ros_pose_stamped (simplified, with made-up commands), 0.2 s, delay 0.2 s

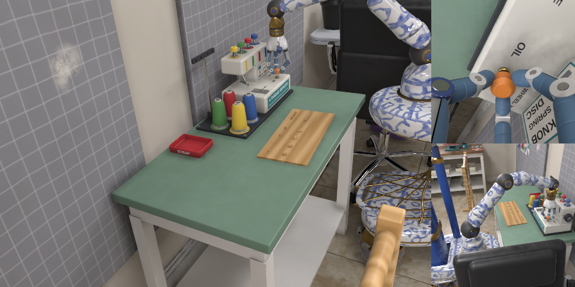R 600 136 861, 1 0 -100, 100 2 1, 22, tips 0 -19 146, 17 9 146, -17 9 146. Base. Camera -96 1639 1470, 50 -71 -50, -85 -53 -10
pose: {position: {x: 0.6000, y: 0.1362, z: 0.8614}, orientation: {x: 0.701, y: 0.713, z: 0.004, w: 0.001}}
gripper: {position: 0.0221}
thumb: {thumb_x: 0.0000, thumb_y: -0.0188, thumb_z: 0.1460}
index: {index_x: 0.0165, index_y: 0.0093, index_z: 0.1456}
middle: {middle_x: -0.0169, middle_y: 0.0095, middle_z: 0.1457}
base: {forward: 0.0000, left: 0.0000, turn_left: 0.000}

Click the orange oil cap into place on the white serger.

pose: {position: {x: 0.6002, y: 0.1365, z: 0.8518}, orientation: {x: 0.701, y: 0.713, z: 0.004, w: 0.001}}
gripper: {position: 0.0076}
thumb: {thumb_x: 0.0000, thumb_y: -0.0048, thumb_z: 0.1397}
index: {index_x: 0.0002, index_y: -0.0013, index_z: 0.1366}
middle: {middle_x: 0.0001, middle_y: -0.0007, middle_z: 0.1364}
base: {forward: 0.0000, left: 0.0001, turn_left: 0.000}
